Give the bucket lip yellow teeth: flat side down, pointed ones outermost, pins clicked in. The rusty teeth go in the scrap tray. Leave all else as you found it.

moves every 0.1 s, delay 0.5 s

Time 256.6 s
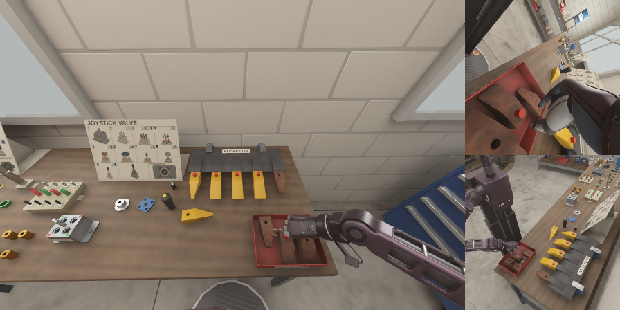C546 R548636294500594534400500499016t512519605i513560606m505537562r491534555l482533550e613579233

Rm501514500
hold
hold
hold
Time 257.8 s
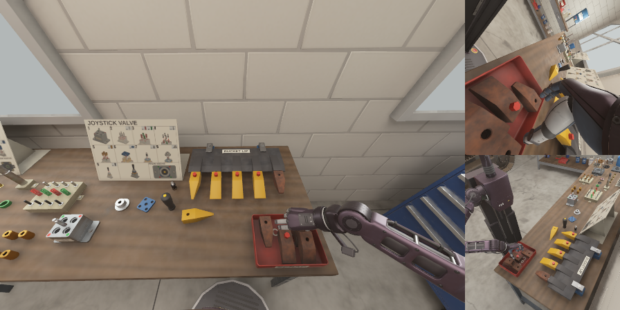C546 R549636301499594534400500499066t512499605i520576605m505579606r491534555l482533550e611580237

R504498550r500500501e477502537
R504499549t500499500e474501537
R504502546e471500537
R503506539
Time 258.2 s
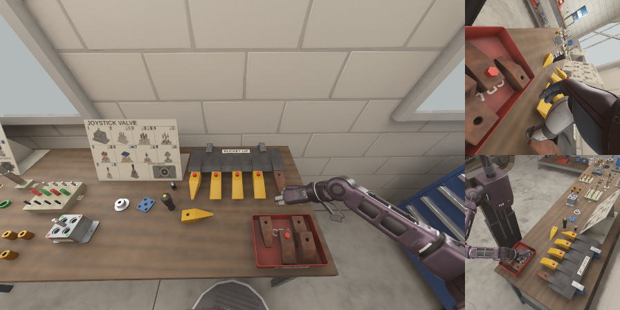C546 R551636322499594534400499499054t512506605i520572605m505573605r492534555l482533550e605584251

R502516525
R501526511t500504500i500495500m500495500
R500526502
R500520500t500504500i500495500m500495500
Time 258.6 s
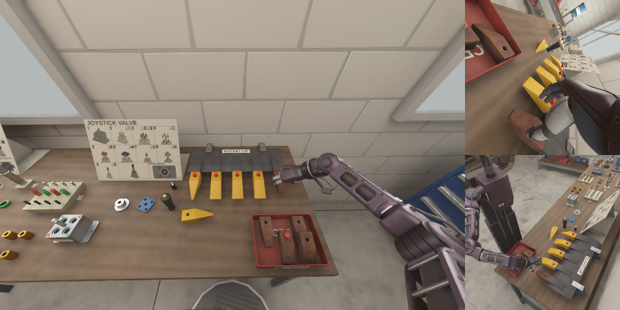C546 R554636346499594534400499499058t512504605i520574605m505574605r492534556l482533550e592585271

R499511499t500504500i500495500m500495500
Rt500504500i500495500m500495500
Rt500504500i500498500m500498500
Rt500504500i500501500m500501500
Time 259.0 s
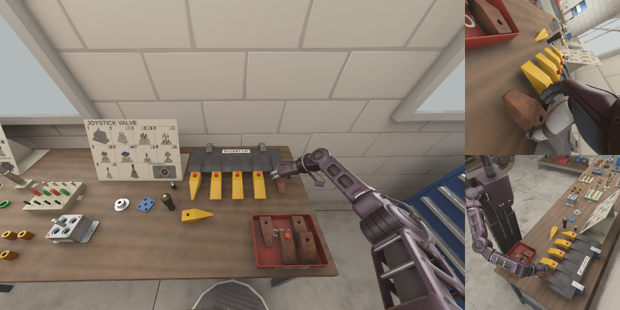C546 R555644353499594534400499499053t512506605i520571605m505572605r492534556l482533550e584587277

Rt500504500
Rt500504500
Rt501507499i499495499m500496499r500500499
Rt502523494i499486498m500487497r500500498l501500499
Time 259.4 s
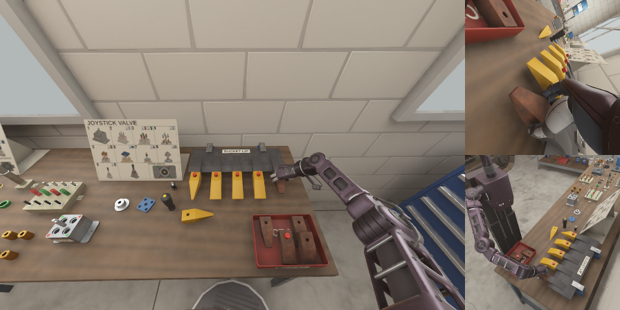C546 R554648353499594534400500499044t512511605i520567605m505567605r492534556l482533550e582590278

Rt504537486i498479496m500480494r500500497l501500498
Rt504540483i498477495m500479493
Rt504541482i498476494m499477493r500500498l501500498
Rr500500498l501500498
Rm499477492r500500498
Rt505541481r500500498l500500498
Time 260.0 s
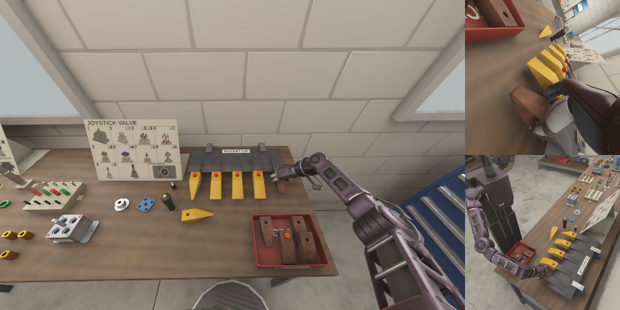C546 R555648353500594534400500499038t513516604i520566605m505566605r492534554l482533548e582590278

hold
Rm500478492r500500498l500500498
hold
hold
R499499499r500501498l500501499
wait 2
R499499496
R499498491r499501499l500501500
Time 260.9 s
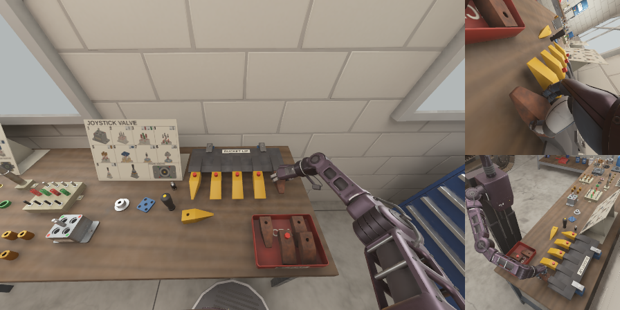C546 R555648353499594534400500499038t513516604i520566605m505566605r492534548l482534543e582590278

R499498485
R499497480
R500497474
R500495471e523498477
R499488476e521493481
R498480483
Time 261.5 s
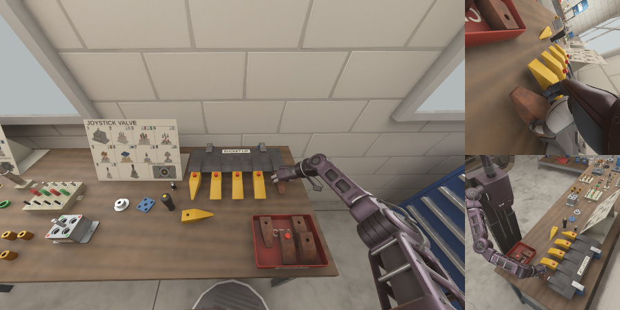C546 R555648351500594534400500499038t513516604i520566605m505566605r492535547l482534543e583590276

R498465492
R500456497501500500500
R506460499505500500500
R511472500508500500500
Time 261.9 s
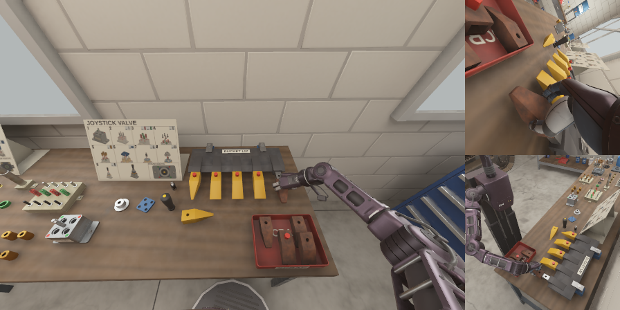C546 R555648341500594534400500499038t514516604i521566605m505566605r491535547l482535543e592591267

R514485500509500501500
R512495500508501501500
R507500499505501500500
Rt502541482r500501500
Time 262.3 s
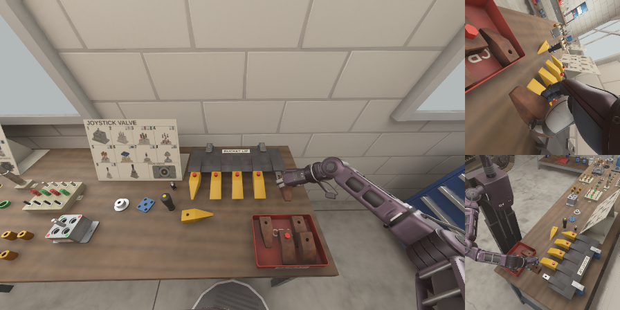C546 R555634338500593536400500499038t514516604i521566605m505566605r491535547l482535543e598585263

hold
hold
hold
B494502500
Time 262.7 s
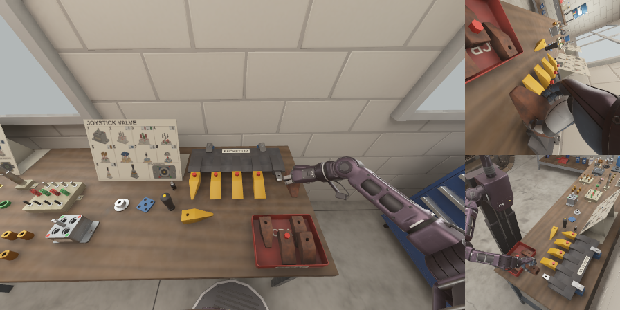C546 R561629339500588547400499500038t514516604i521566605m505566605r491535547l482535543e602584257

B483507500
B471511500
B460515500
B451518500
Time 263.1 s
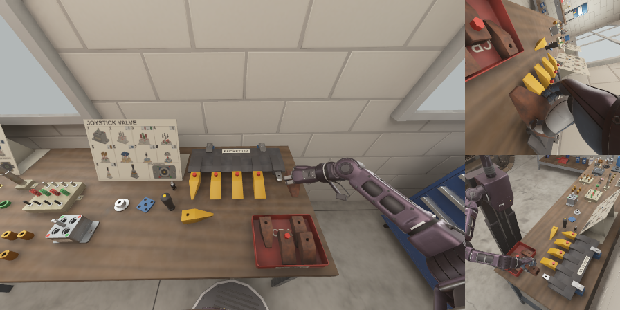C546 R561630339500588547400500500038t514516604i521566605m505566605r491536547l482535543e602584257

B445521500
B441522500
B441522501
B443522501
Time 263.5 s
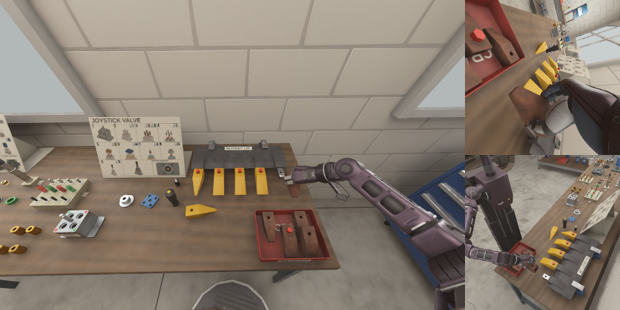C546 R561630338500588547400500500038t513516604i521566605m505566605r491536547l482535543e603583257

B448521500
B453518500
B461514500
B472511500
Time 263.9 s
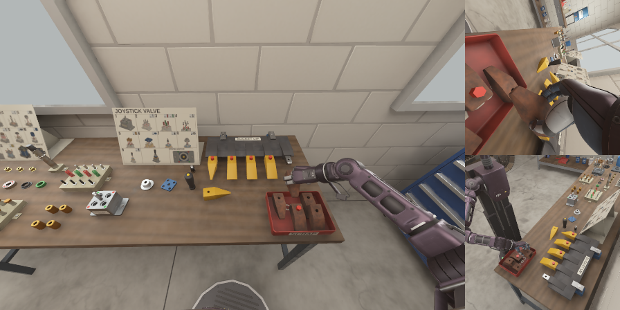C546 R561630338500588547400500500038t513516604i521566605m505566605r491536547l482535543e605584260

B484506500
hold
hold
hold
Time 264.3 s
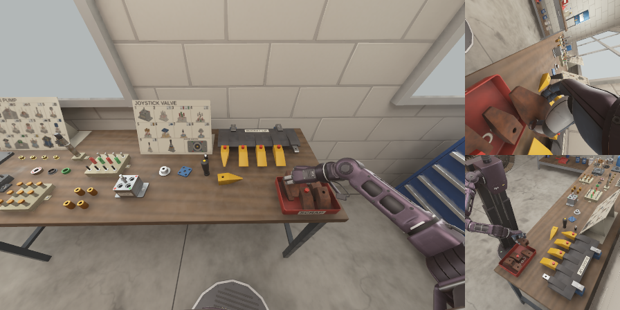C546 R562629339500588547400500500038t513516604i521566605m505566605r491536547l482535543e603584258

hold
hold
hold
hold
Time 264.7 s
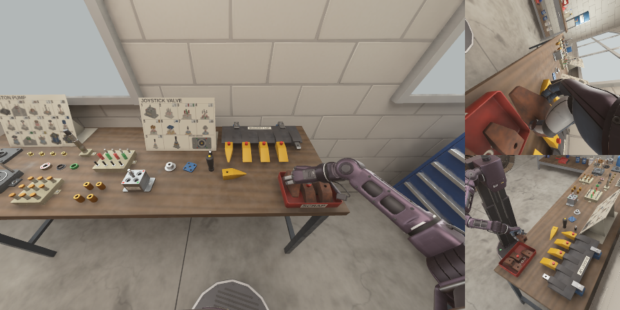C546 R562629339500588547400500500038t513516604i521566605m505566605r491536547l482535543e603584258

hold
hold
hold
R505498498503500500500
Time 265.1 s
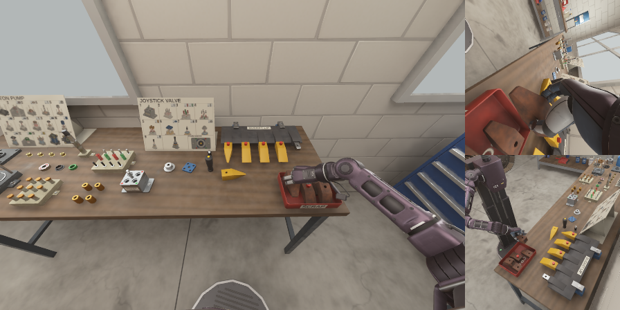C546 R561630339500588547400500500038t513516604i521566605m505566605r491536547l482535543e603584257

R512500498507500499500
R518504498510500499500
R520508498511499500500
R515513498508499500500t502541482
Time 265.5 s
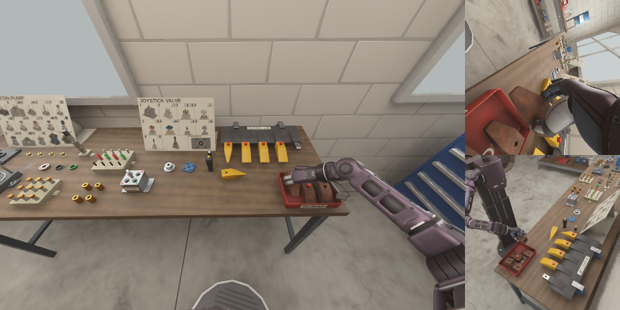C546 R561630339500588547400500500038t513516604i521566605m505566605r491536547l482535543e602584257

R506513498504500499500
R500507499
hold
hold
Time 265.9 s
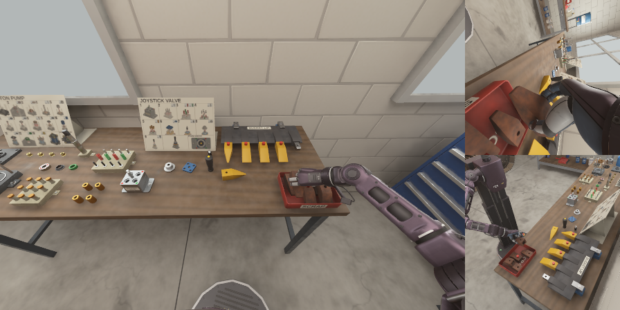C546 R568632339500583556400500500038t513516604i521566605m505566605r491536547l482535543e604585253

R499497498
R499499498
R497508499501501500500
R496517500502501501500
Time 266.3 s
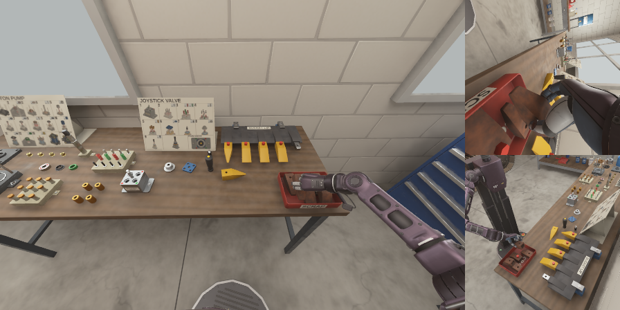C546 R571637339500579561400501500038t513516604i521566605m505566605r491536547l482535543e603588250

R497523500502501501500
R498522500
R498518498
R498513498t501533488i498482496m500483494
R499506499t500512498i499494499m500494499
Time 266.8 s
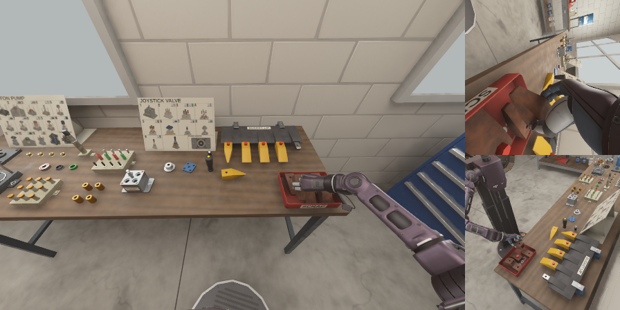C546 R571638339501579561400501500038t513516604i521566605m505566605r491536547l482535543e603589250

R499501499t500499500i500501500m500501500
Rt500497500i500503500m499503500
R499500499t500496499i500505500m499505500
Rt500488499i500511500m500511500r500500501l500499501
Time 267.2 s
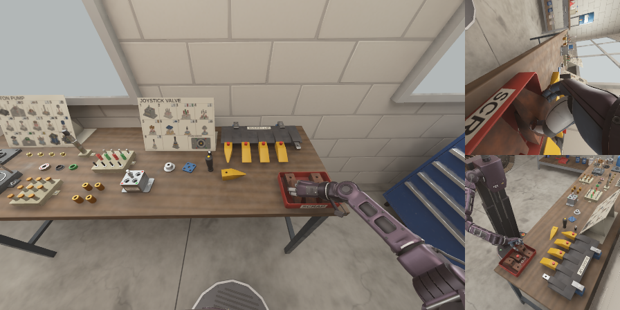C546 R570649339500578562400500501038t513516604i521566605m505566605r491536547l482535543e599595251

Rt500491500i499507500m500507500r500498505l500499505
Rt500496500i499500500m500501500r500499504l500499504
R499495499i499498500
R499484499t500501500r500500502l500500501e508489499
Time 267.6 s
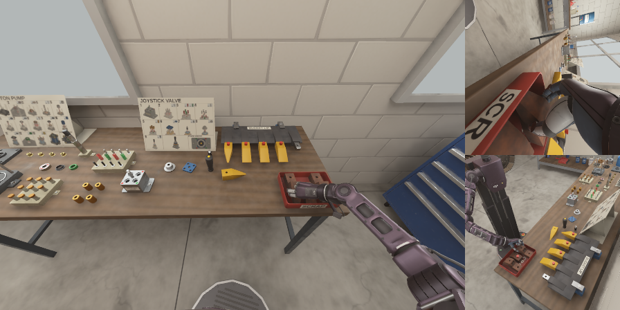C546 R570651340500578563400500501043t513512605i521567605m506568605r491536547l482535543e598596251

R499472499l500500501
R499461499r500500502l500500501
R499456496499499500500r500500502l501500501
R501456490497497500500l501500501
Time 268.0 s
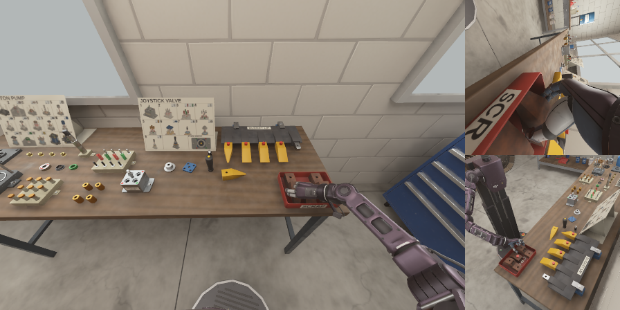C546 R570651340500578563400500501058t513504604i520574605m505575605r491535551l482533547e599596251

R502463480495494500500
R503476470493490500500r500499501l500500501
R504488464492488499500
R505497463491488499500
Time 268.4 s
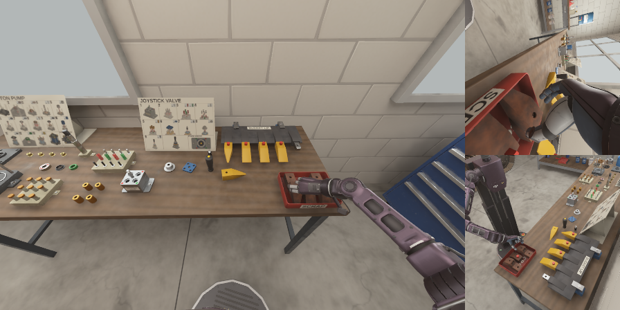C546 R570640339501578563400500501057t513505604i520574605m505574605r491534553l481533548e603590250

R504501467492490499500
R503502474494492499500e505493490
R501502484496495499500e503494495
R500501493
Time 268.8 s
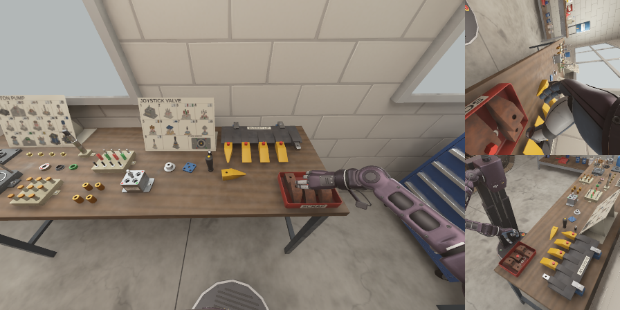C546 R571625331496582557400500492057t513505604i520574605m505574605r492534555l482533549e608582246

hold
hold
hold
hold
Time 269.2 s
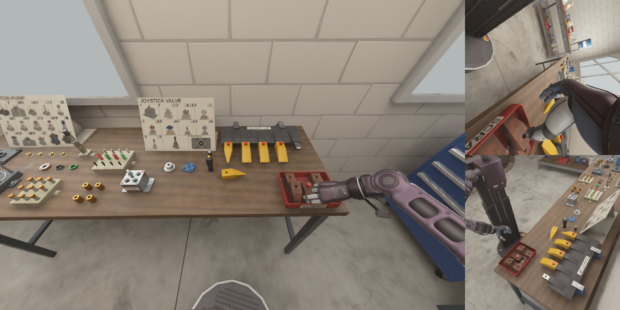C546 R573624317490588547402500478057t513505604i520574605m505574605r492534555l482533550e611578240

hold
B501498503
B502496510
B503492518
B503489526
B505486534
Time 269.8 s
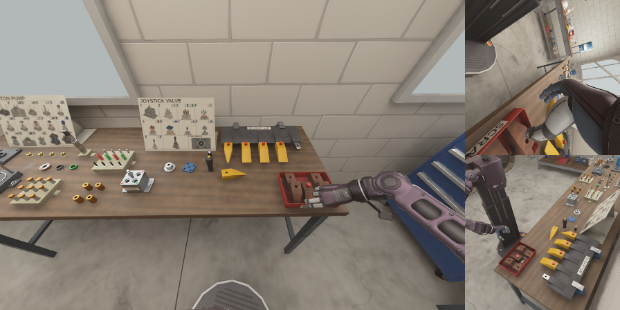C546 R574625315489589545403500476057t513505604i520574605m505574605r492534555l482533550e612578240

B506483541
B508479547
B509477553
B510475559
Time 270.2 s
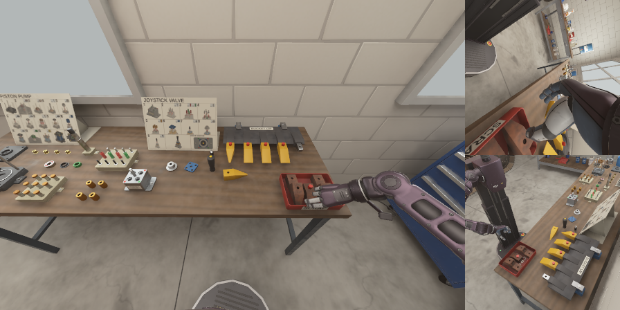C546 R574625315489589545403501476057t513505604i520574605m505574605r492534555l482533550e612578240

B511473565
B512470570
B512469573
B513467578
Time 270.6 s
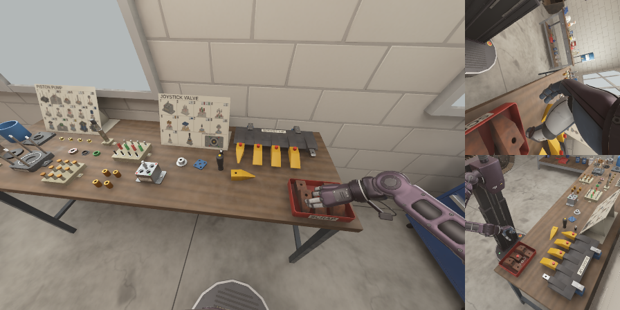C546 R574625315489589545403501476057t513505604i520574605m505574605r492534555l482533550e612578240

B513467579
B514466580
B514466582
B515465583
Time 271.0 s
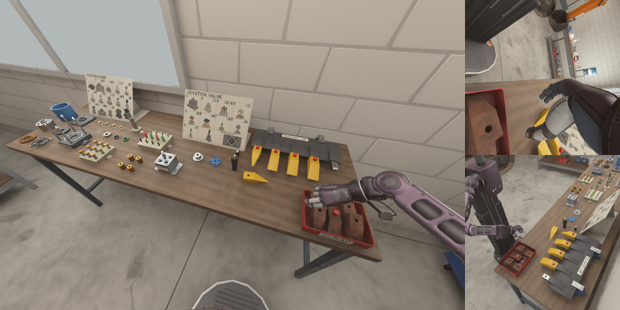C546 R574625315489589545403500476057t513505604i520574605m505574605r492534555l482533550e613578243

B515465584
B514466582
B513467579
B513468576
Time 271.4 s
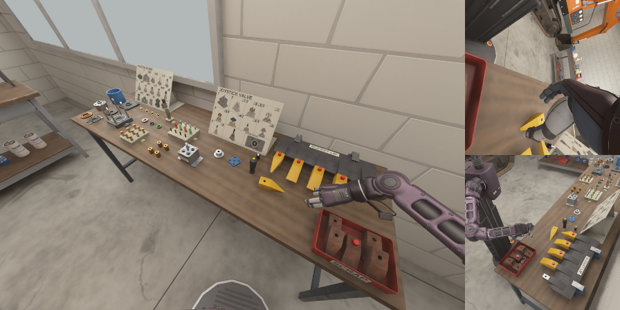C546 R574625315489589545403500476057t513505604i520574605m505574605r492534555l482533550e613578244

B513468574
B512470570
B511472566
B510475560
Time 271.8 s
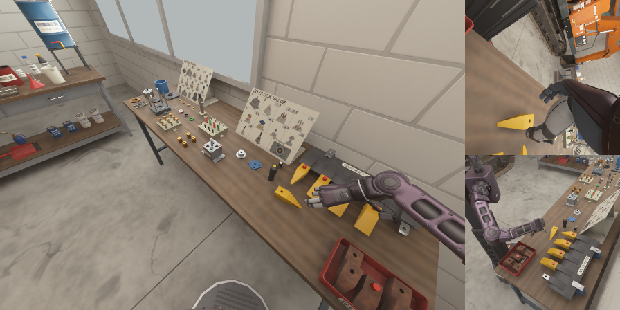C546 R573625315489589545403500476057t513505604i520574605m505574605r492534555l482533550e611578240

B509477554
B508479549
B506482542
B505485535
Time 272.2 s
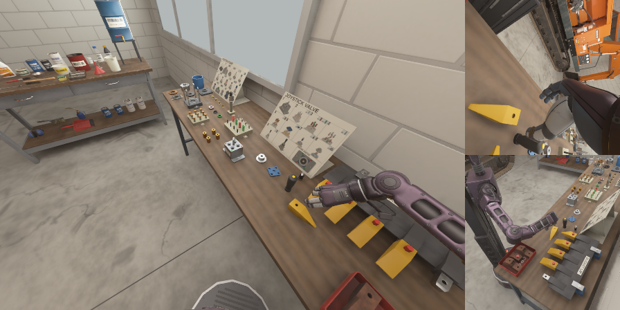C546 R573625315489589545403500476057t513505604i520574605m505574605r492534555l482533550e611578240

B504489527
B503492520
B502495512
hold
